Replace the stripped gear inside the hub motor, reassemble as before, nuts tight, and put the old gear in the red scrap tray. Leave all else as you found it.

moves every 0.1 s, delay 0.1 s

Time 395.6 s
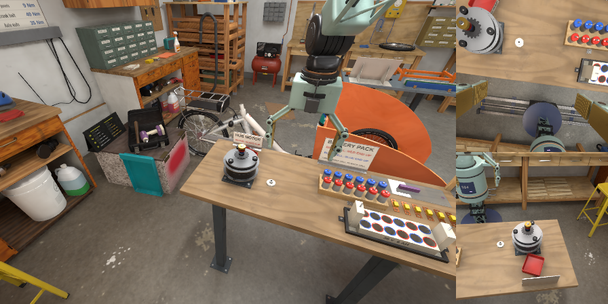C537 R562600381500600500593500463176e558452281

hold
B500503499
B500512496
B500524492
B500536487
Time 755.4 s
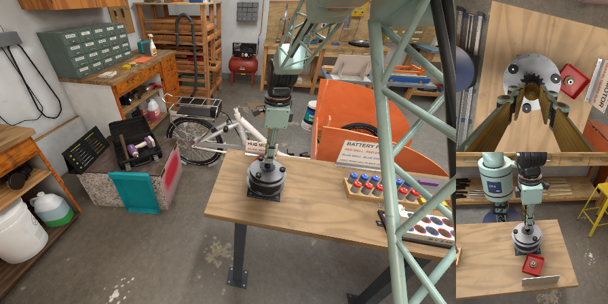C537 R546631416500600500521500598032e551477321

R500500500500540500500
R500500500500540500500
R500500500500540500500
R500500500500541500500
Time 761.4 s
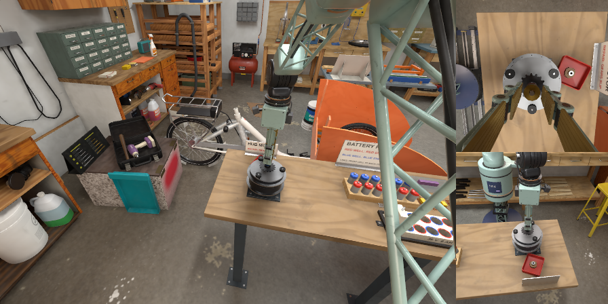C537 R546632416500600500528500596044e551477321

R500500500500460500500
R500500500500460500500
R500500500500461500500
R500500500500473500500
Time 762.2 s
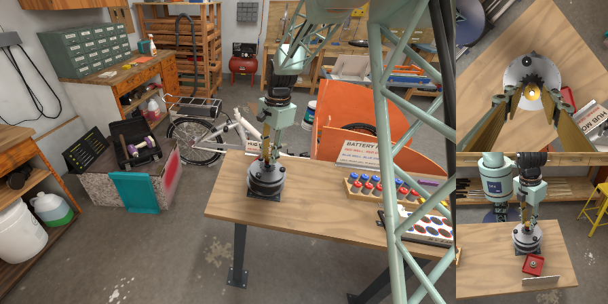C537 R546632416500600500453500588044e551477321

R500499500500501500460
R501500500500501500467
hold
hold
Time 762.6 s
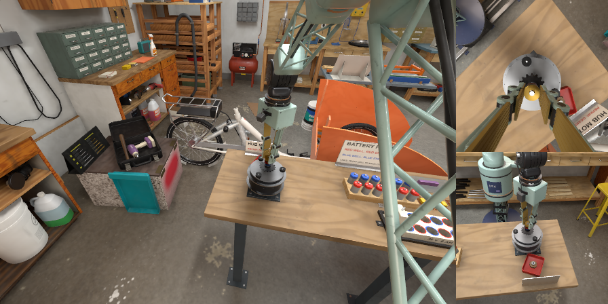C537 R546631416500600500454500589032e551477321

R500500500500501500500
R500500500500513500500
R500500500500530500500
R501500500500539500500
R501500500500540500500
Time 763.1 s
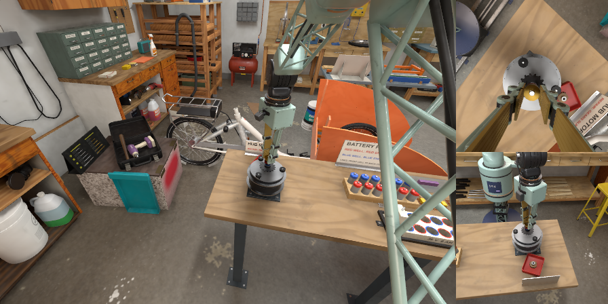C537 R546632416500600500474500596032e551477321

R501500500500540500500
R501500500500541500500
R501500500500541500500
R501500500500540500500
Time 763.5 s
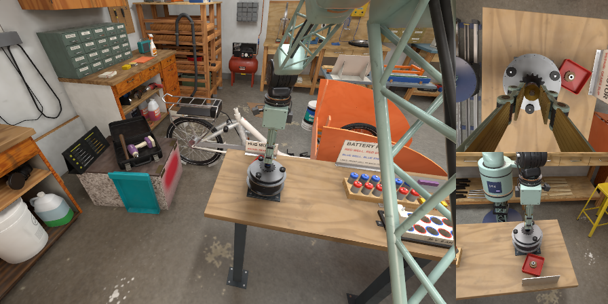C537 R546632416500600500534500594032e551477321

R500500500500540500500
R500500499500540500500
R501500499500540500500
R501500499500541500500
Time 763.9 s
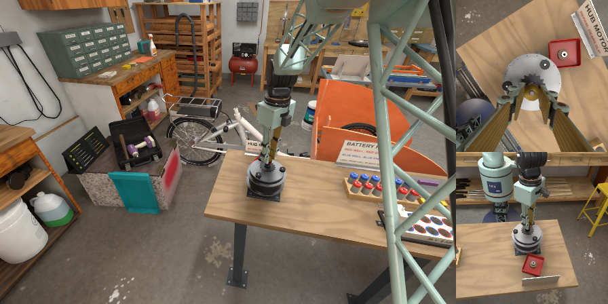C537 R546632416500600500582500558032e551477321

R501500499500541500500
R500500499500540500500
R500500499500540500500
R500500499500540500500
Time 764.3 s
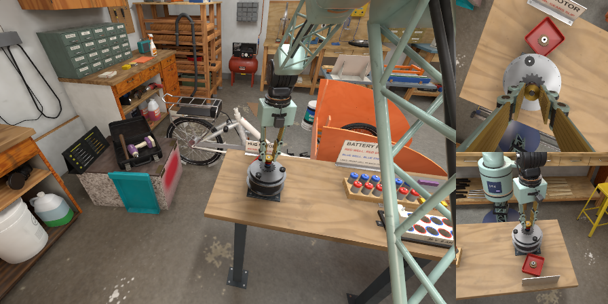C537 R546632416500600500600500500032e551477321

R500500499500541500500
R500500499500541500500
R500500499500540500500
R500501499500540500500
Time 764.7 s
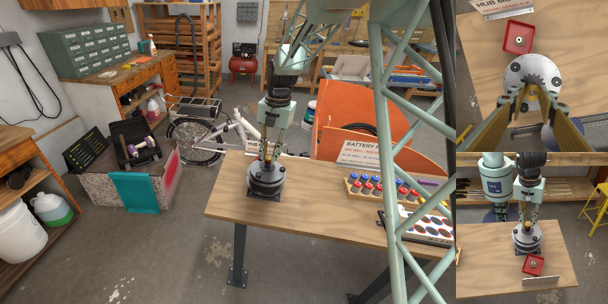C537 R546632416500600500582500442032e551477321

R500501499500541500500
R500501499500541500500
R500501500500540500500
R500501500500540500500
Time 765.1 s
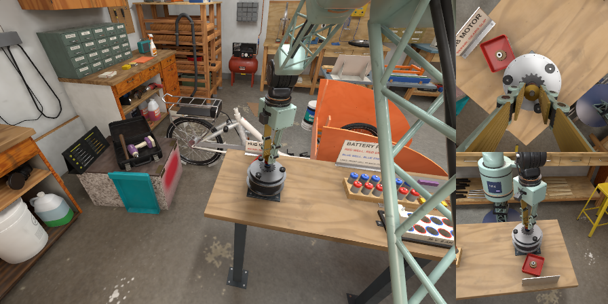C537 R547632416500600500534500406032e551477321

R500501500500540500500
R500501500500540500500
R500501500500541500500
R500501500500541500500
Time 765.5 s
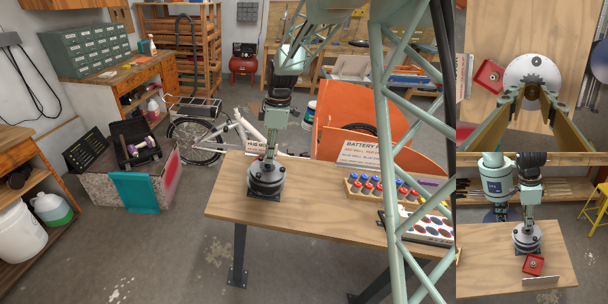C537 R547632416500600500474500403032e551477321

R500501500500540500500
R500501500500540500500
R500501500500538500500
R500501500500524500500
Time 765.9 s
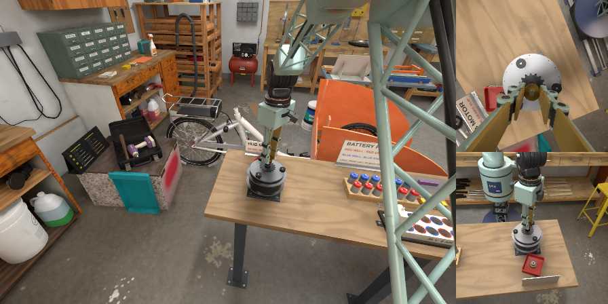C537 R547632416500600500423500436032e551477321

hold
hold
hold
R500501500500499500512
hold
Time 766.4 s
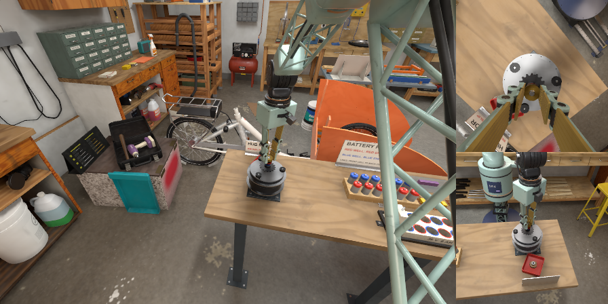C537 R547632416500600500411500454032e551477321

hold
hold
hold
hold
R500499500500491500500
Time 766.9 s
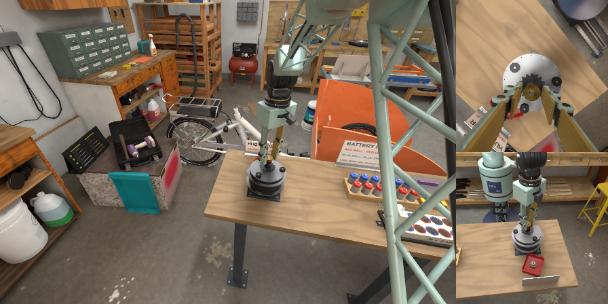C537 R547632416500600500412500453044e551477321

R500499500500475500500
R500500500500463500500
R500500500500460500500
R500500500500459500500
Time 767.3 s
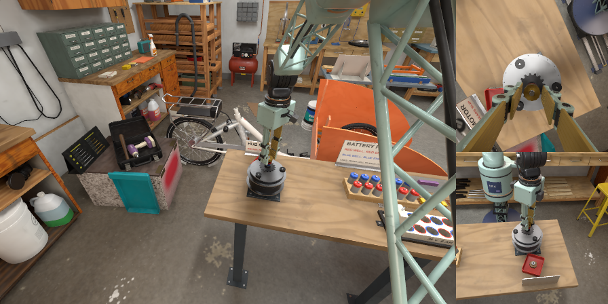C537 R547632416500600500431500427044e551477321

R500500500500459500500
R500500500500460500500
R500500500500460500500
R500500500500460500500
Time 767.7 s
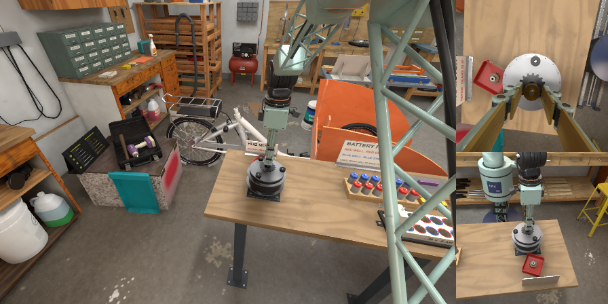C537 R546632416500600500485500401044e551477321

R500500500500460500500
R500500500500460500500
R500500500500460500500
R500500501500459500500
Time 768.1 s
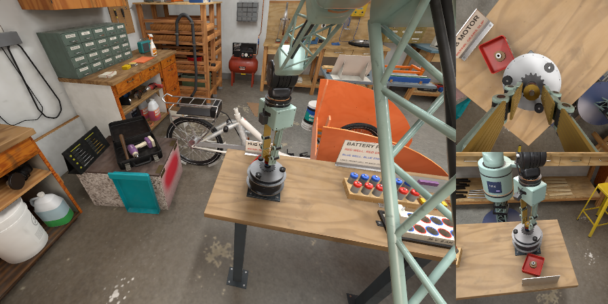C537 R546632416500600500545500411044e551477321

R500500500500459500500
R500500500500460500500
R500500500500460499500
R500500500500460499500
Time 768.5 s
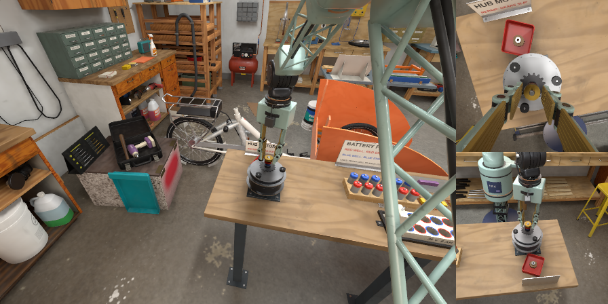C537 R546632416500600500588500453044e551477321

R500500500500460500500
R501500500500460500500
R500500500500460500500
R499500500500459500500
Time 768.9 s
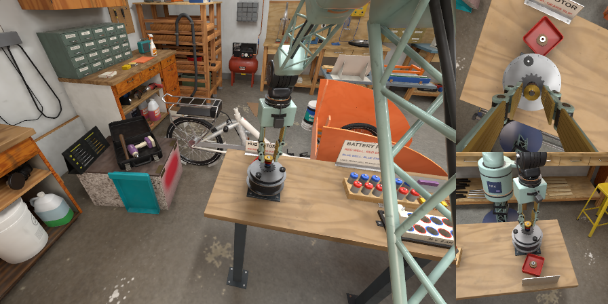C537 R547632416500600500599500512044e551477321

R500500500500459500500
R500500500500460500500
R500500500500460500500
R500500500500460500500
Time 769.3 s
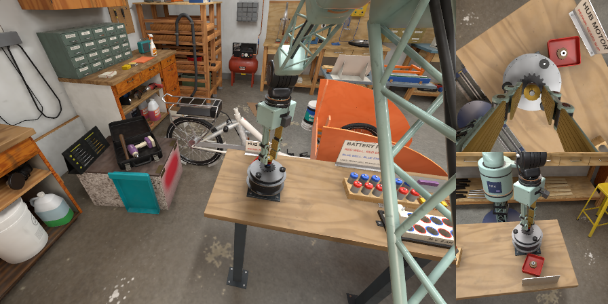C537 R546632416500600500574500567044e551477321

R500500500500460500500
R500500500500460500500
R500500500500460500500
R500500500500459500500
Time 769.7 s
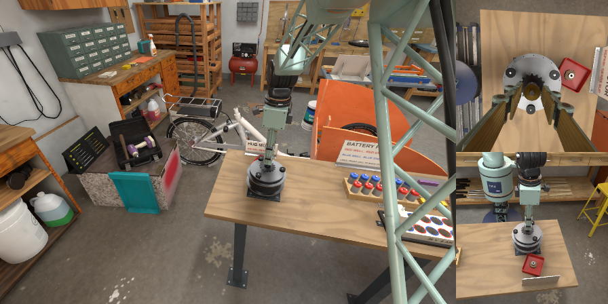C537 R546632416500600500523500597044e551477321

R500500500500459500500
R500500500500460500500
R500500500500472500500
hold
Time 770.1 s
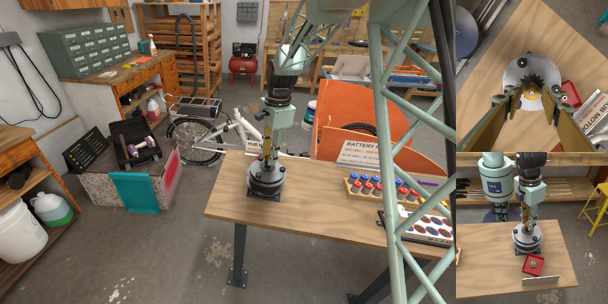C537 R546632416500600500462500593044e551477321

hold
R500500500500500500460
R500500500500500500460
R500500500500500500460
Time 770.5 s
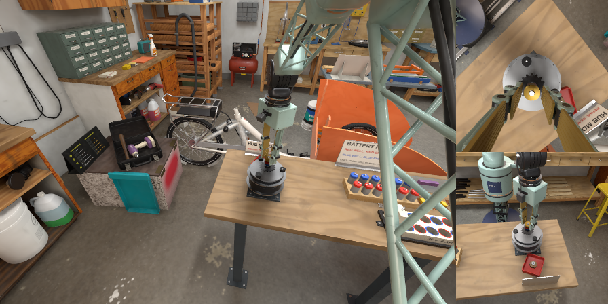C537 R546632416500600500453500588044e551477321

R500500500500500500466
R500500500
hold
R500500500500501500500
R500500500500513500500
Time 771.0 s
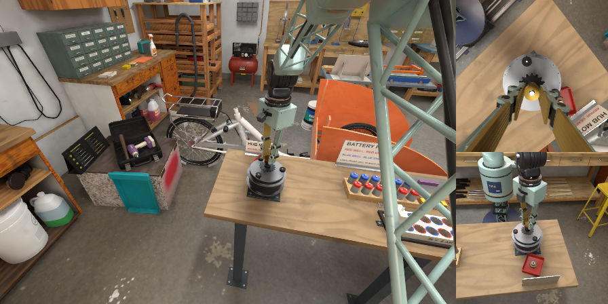C537 R546632416500600500453500588032e551477321

R500500500500529500500
R500500500500538500500
R500500500500540500500
R500500500500540500500
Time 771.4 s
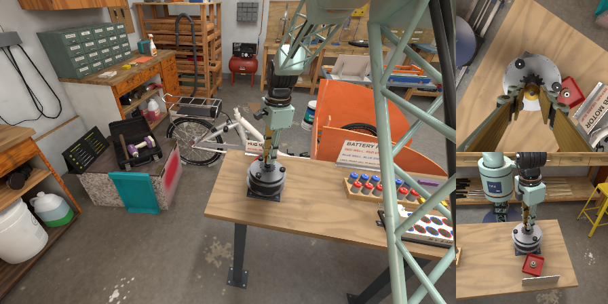C537 R546632416500600500487500599032e551477321

R500500500500540500500
R500500500500540500500
R500500500500541500500
R500500500500541500500
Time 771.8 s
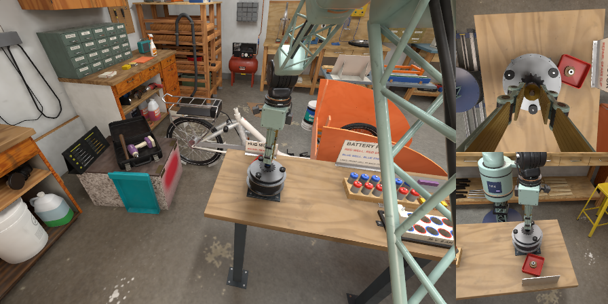C537 R546632416500600500546500589032e551477321

R500500500500540500500
R500500500500540500500
R500500500500540500500
R500500500500541500500
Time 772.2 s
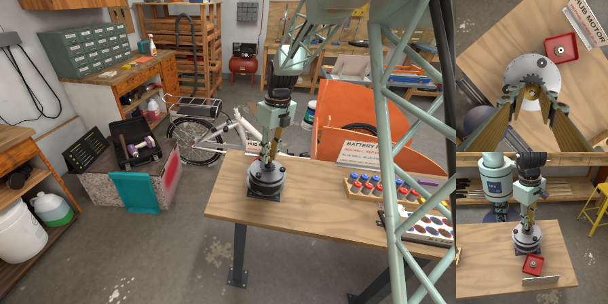C537 R546632416500600500589500546032e551477321

R500500500500541500500
R500500500500540500500
R500500500500540500500
R500500500500540500500
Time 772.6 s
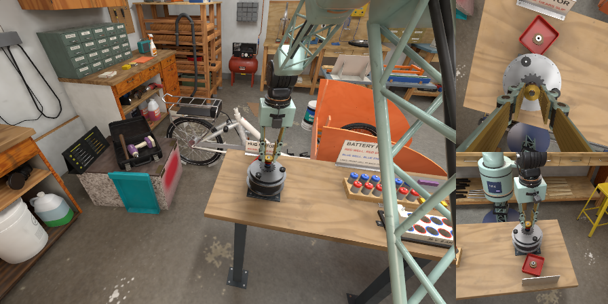C537 R546632416500600500598500479032e551477321

R500500500500541500500
R500500500500541500500
R500500500500540500500
R500500500500540500500
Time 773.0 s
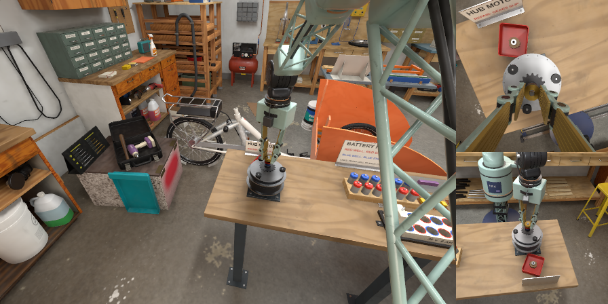C537 R546632416500600500573500432032e551477321

R500500500500540500500
R500500500500540500500
R500500500500541500500
R500500500500540500500
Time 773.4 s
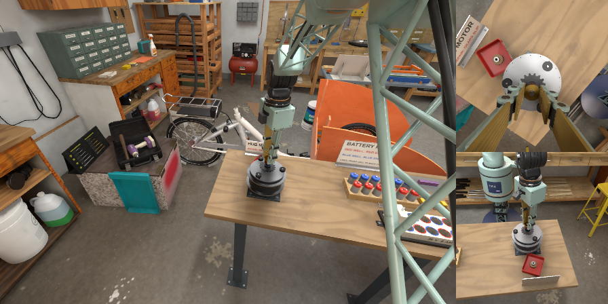C537 R546632416500600500521500402032e551477321

R500500500500540500500
R500500500500541500500
R500500500500541500500
R500500500500541500500
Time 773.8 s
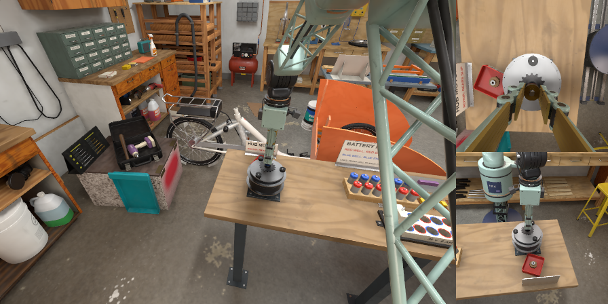C537 R547632416500600500461500408032e551477321

R500500500500542500500
R500500500500542500500
R500500500500528500500
R500500500501512500500
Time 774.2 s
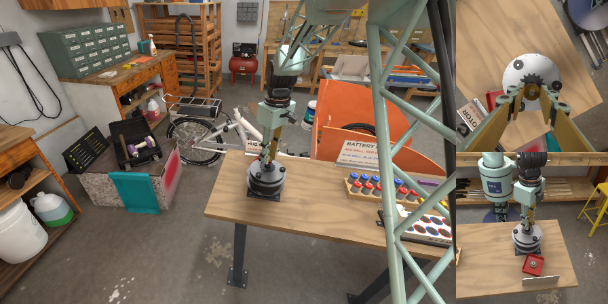C537 R546632416500600500417500444035e551477321

hold
hold
R500500500499501500535
hold
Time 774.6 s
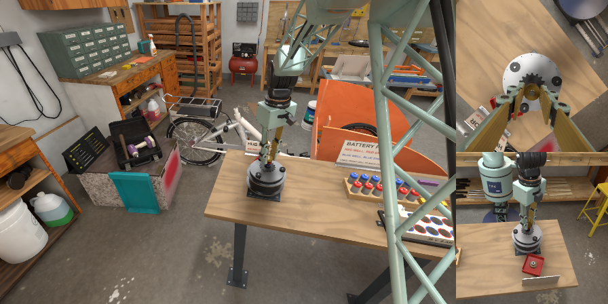C537 R546632416500600501412500453034e551477321

hold
hold
hold
hold
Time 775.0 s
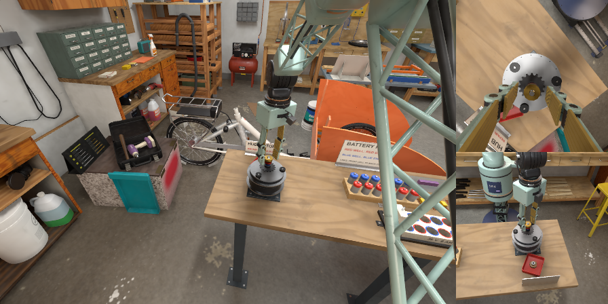C537 R546632416500600500412500453070e551477321

R500498500
R500489500
R500477499
R500464499
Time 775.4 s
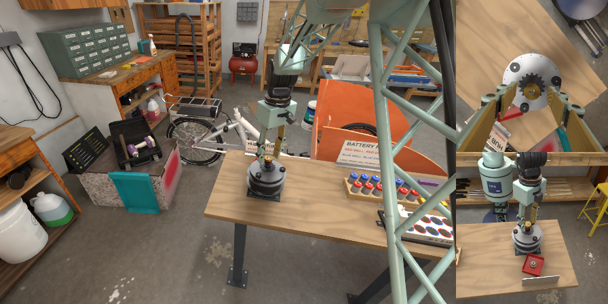C537 R546631416500600500412500453070e551477320

R500455500
R500451501
R500452500
R500462501
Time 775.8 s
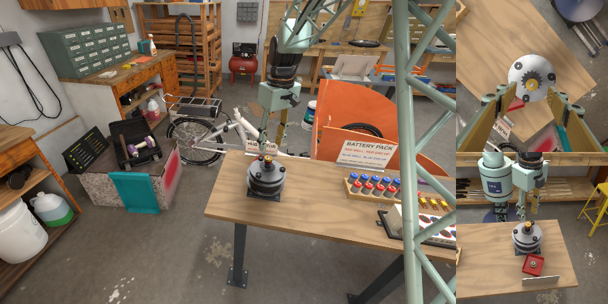C537 R546612416500600500412500453070e551470312

R500473500
R500486501
hold
hold
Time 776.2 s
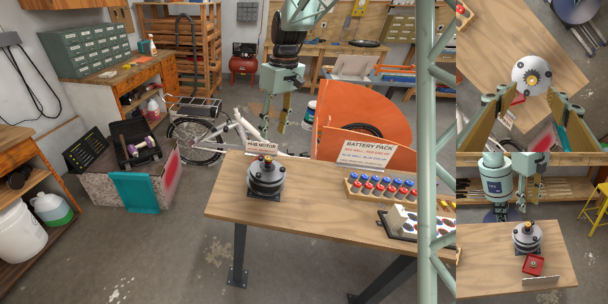C537 R546600416500600500412500453070e551467308

hold
hold
hold
hold
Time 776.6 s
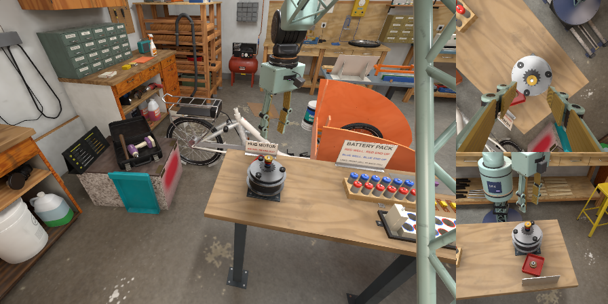C537 R546600416500600500412500453070e551467308

hold
hold
hold
hold
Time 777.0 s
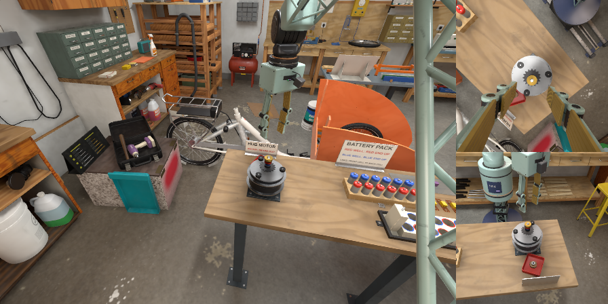C537 R546600416500600500412500453070e551467308

hold
hold
hold
hold
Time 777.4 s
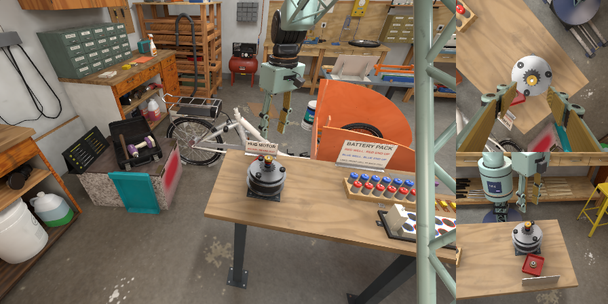C537 R546600416500600500412500453070e551467308

done
